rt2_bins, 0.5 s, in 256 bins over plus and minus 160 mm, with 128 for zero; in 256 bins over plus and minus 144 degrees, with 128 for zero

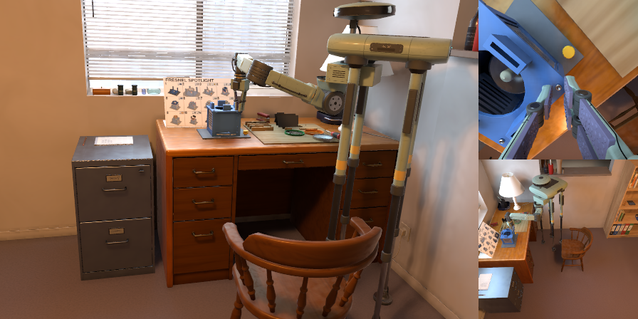R 706 -52 165, 0 0 -100, -100 9 0, 16. Base. Camera -252 1900 576, 41 -86 -31, -89 -45 5

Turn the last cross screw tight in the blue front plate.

0 123 125 128 128 128 183 221 128 128 128
